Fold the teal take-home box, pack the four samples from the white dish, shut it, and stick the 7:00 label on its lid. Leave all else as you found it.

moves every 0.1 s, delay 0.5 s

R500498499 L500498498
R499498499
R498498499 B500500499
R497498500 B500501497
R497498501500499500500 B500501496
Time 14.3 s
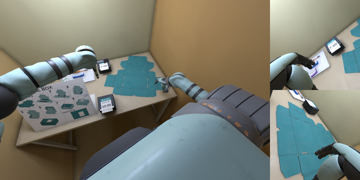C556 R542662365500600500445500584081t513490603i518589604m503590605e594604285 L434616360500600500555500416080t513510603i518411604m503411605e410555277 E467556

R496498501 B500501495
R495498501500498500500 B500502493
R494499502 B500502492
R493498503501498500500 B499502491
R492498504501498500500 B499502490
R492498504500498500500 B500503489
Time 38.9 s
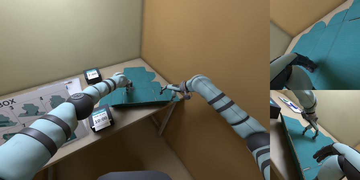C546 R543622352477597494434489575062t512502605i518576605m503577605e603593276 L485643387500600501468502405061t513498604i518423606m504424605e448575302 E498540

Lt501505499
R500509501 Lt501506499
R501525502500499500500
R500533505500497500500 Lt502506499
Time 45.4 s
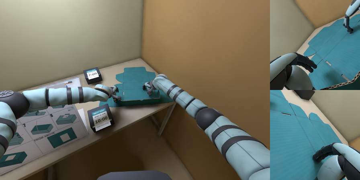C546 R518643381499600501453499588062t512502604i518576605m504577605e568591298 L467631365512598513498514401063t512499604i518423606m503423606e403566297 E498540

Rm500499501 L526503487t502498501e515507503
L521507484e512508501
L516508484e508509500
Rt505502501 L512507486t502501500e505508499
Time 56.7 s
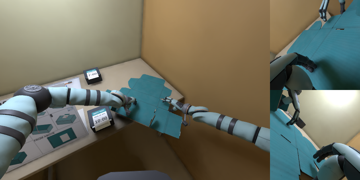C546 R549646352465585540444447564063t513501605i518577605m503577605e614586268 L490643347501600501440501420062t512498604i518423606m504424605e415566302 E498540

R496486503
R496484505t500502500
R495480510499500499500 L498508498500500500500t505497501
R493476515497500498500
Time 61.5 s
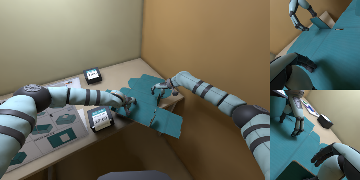C546 R533631363488599490413494549036t513512605i518560605m503560605e592580294 L490643347501600501439501421062t513498605i518423606m503423605e415566302 E498540

R503500498t500506500i500495500m500495500
R502499498t500506500i500495500m500494500
R502499499t500506500i500495500m500494500
R502499499t500506500i500495500m500494500 Lm500498500
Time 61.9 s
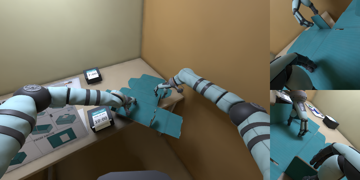C546 R536631361488598483411497545024t513517605i518554605m503554605e591579295 L490643347501600501439501421062t513498605i518423606m503423605e415566302 E498540

R502499498t500506500i500494500m500494500 Lt506497500
R502499498t500506500
Rt500507499
Rt500504499i500497499m500498499
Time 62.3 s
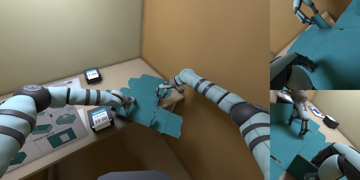C546 R538631361488598483411497545011t513525605i518548606m503548606e592579294 L490643347501600501439501421062t513498605i518423606m503423605e415566302 E498540

Rt500510496i499493497m500495497
Rt501515494i499489495m501493496
Rt502517493 Lm499499501
Ri499490496m501493497
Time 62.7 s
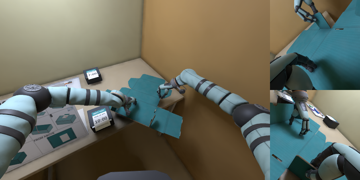C546 R538631360488598483411497545001t513530605i518543606m503543606e593579294 L490643347500600501439501420062t513498604i518423606m504423605e415566302 E498540

R500499500
R500499501m499493496
Ri499489495
hold
Lt506498501
Lm500500501
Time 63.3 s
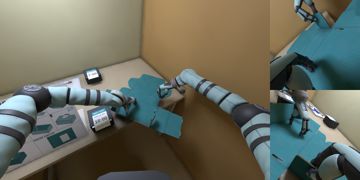C546 R538631360488598483411497545000t513531604i518542605m505542606e593579294 L490643347501600501439501421062t513498604i518423606m503423605e415566302 E498540

R500498500
R498495496506500497500
R496492491512500494500 L499509498
R495490487515500493500 L498510498
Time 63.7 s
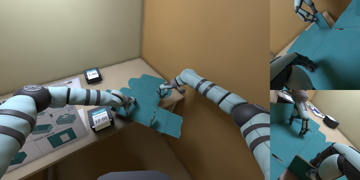C546 R539632361488598483411497545000t514530605i521540605m502541605e593579294 L490643347501600501439501421062t513498604i518423606m503423605e415566302 E498540

R493490486515500492500 Lt506496501
R492490487514501491500 L498511498m499498501
R491491487514501491500
R490492485514500492500
R491491484514500493500 Lt507494501m498496502
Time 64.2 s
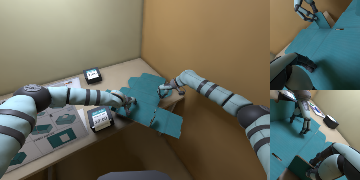C546 R538630358494600495411497545000t514530605i521540605m502541605e600577290 L490643347501600501439501420063t513499605i518423606m504424605e415566302 E498540

R491493484513500493500
R490496485511501493500 Lt506492501
R489499486510502494500 Lm498496502
R489501486508503495500t500519493i495489495 L496511499t505490500
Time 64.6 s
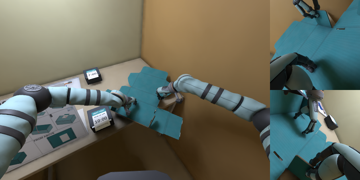C546 R535627353508598517411499545000t514530605i521540605m502541605e605575286 L490643347501600501439501421063t512500605i518423606m504425605e415566302 E498540

R488503488504506495500 Lt504490500m497495501
R487506491501510495500 Lt503490500
R487507494498513497500t502519493i494488494 Lt502491500
R488508496496516499500
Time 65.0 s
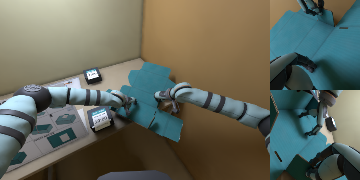C546 R532627348518592535411499546000t514530605i521540605m502541605e606579283 L490643347501600501439502421065t514501605i518423606m504425605e414566302 E498540

R489508499496517501500 Lt501493500m498498501
R490507501496517502500t506519493i498490496 Lt500494501
R492507502496517503500 Lt500495501m498499501
R493507503496517504500 Lt499495501
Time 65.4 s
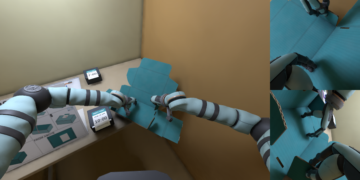C546 R528628344528588539417501556000t512529605i522539605m502540604e600586285 L490643347501600501439502421062t516497604i518423606m503422605e414566302 E498540

R494506504496517505500 Lm499499501
R495506504497516506500 Lt498496501m499499501
R495506505498516507500t508519493
R496506505498516507500 Lt497496501m499499501
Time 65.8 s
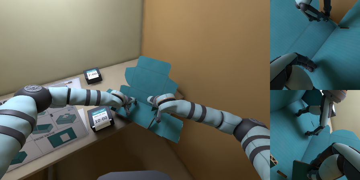C546 R524630344534590527434503575000t510530605i518540605m502541604e592592288 L490643347501600501439502421061t515496604i518423606m503422605e415566303 E498540

R496505505498515507500 Lt497497500m499499501
R497505505499515508500
R497504503500510506500 L496511500t496497500
R498504501499504502500t510519493i498489495m502494498 Lt496497500m500499501
